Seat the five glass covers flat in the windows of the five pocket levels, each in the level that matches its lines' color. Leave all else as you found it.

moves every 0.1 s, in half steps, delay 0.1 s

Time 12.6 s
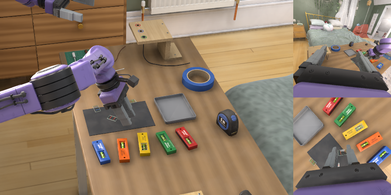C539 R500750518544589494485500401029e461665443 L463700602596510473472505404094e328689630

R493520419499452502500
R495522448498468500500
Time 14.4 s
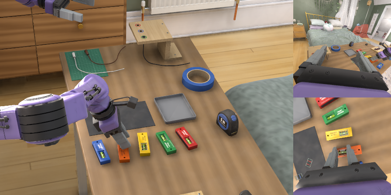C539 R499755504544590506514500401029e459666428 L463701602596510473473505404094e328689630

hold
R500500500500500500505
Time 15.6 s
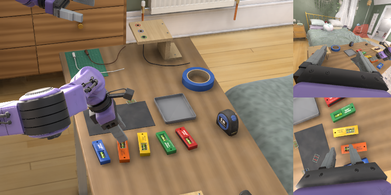C539 R495751511543590508518500402042e459664433 L463701602596510473473505404094e328689630

R427498629499478504500
R432506619500478502500
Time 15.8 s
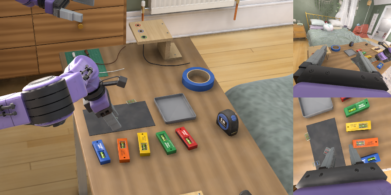C539 R487750525541590510525500403042e460664446 L463701602596510473473505404094e327689630

R439514605500480502500
R451520586500482502500
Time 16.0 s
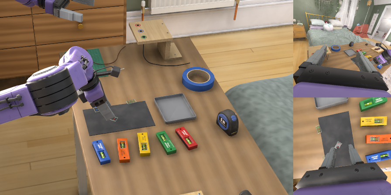C539 R482750535540591512531499405042e460665454 L463701602596510473473505404094e328689630

R462524565500486502500
R477522541500490502500
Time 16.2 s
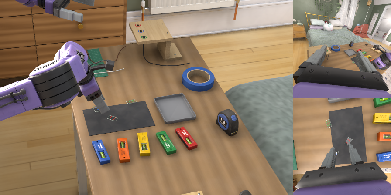C539 R477752543539591514536499407042e460667460 L463701602596510473473505404094e327689630

R489520521
hold
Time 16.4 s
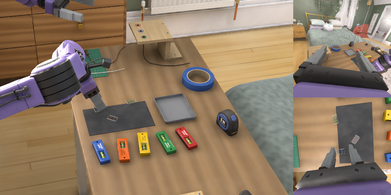C539 R476754546538591515538499408042e460668463 L463701602596510473473505404094e327689630

R499506502
hold
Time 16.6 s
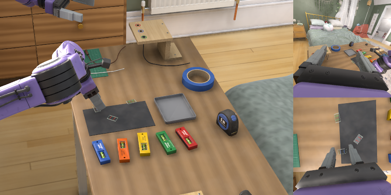C539 R475755547538591515539500408042e460669463 L463701602596510473473505404094e327689630

hold
R500510502500500500497
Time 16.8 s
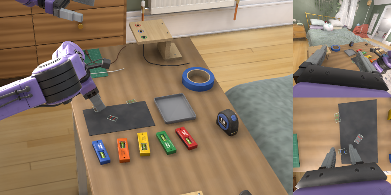C539 R475755547538591516539500408042e460669463 L463701602596510473473505404094e327689630

R501518504500502500496
R503522503
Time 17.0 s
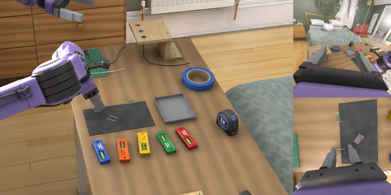C539 R475756547538591515539500408038e460670464 L463701602596510473473505404094e327689630

R502516501
R502510500
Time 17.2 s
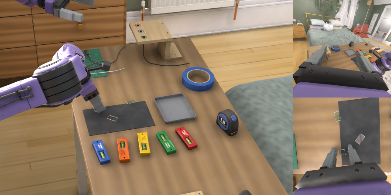C539 R476758548538591515538500408038e461670464 L463701602596510473473505404094e327689630

hold
hold
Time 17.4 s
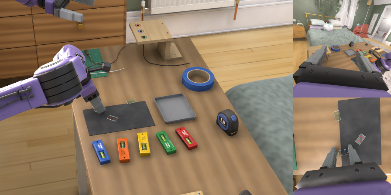C539 R476759548538591515538500407038e461671464 L463701602596510473473505404094e327689630

R500500500500500500497
hold
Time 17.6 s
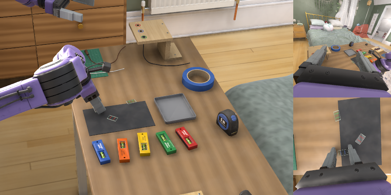C539 R476759548538591515538500407035e461671464 L463701602596510473473505404094e328689630

R500500500500500500497
hold
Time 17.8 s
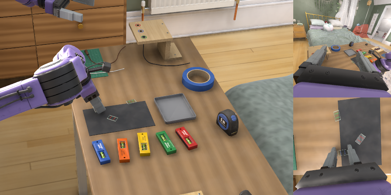C539 R476759548538591515538500407032e461671464 L463701602596510473473505404094e328689630

R500500500500500500497
hold
